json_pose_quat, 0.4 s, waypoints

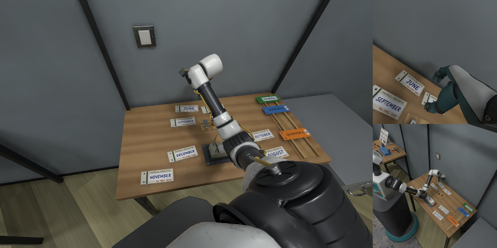R 553 -465 170, 0 0 -100, 90 -43 0, 64, tips 15 7 125, 24 86 126, 6 86 126, -10 40 66, -21 39 59. Base. Head -34 49. Camera 82 -70 659, 52 -36 -78, -56 -83 1
{"arm": {"position": [0.553, -0.465, 0.170], "rotation": [0.001, 0.846, 0.533, 0.000], "gripper": 0.064, "thumb": [0.015, 0.007, 0.125], "index": [0.024, 0.086, 0.126], "middle": [0.006, 0.086, 0.126], "ring": [-0.010, 0.040, 0.066], "little": [-0.021, 0.039, 0.059]}, "base": [0.000, 0.000, 0.000], "head": [-0.598, 0.849]}

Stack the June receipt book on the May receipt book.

{"arm": {"position": [0.611, -0.441, 0.034], "rotation": [0.002, 0.870, 0.493, 0.000], "index": [0.024, 0.087, 0.126], "middle": [0.006, 0.087, 0.126]}, "head": [-0.597, 0.849]}
